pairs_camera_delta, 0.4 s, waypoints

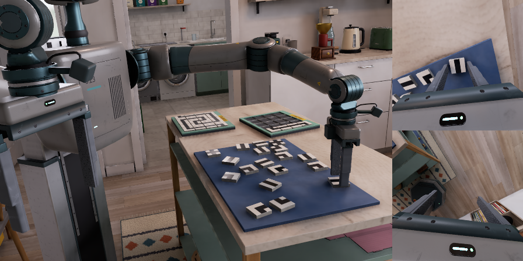R -209 104 538, 7 95 31, -45 31 -84, 128. L 416 134 1027, 7 95 32, -2 32 -95, 60. Base. Camera 509, -7 -95 -31

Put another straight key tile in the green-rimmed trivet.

R: position x=+0 y=+0 z=+0 rotation rx=+0.0 ry=+0.0 rz=+0.1 | L: position x=+0 y=+4 z=+2 rotation rx=-0.5 ry=-0.4 rz=-0.4 | base forward=+0 left=+0 turn_left=+0.0
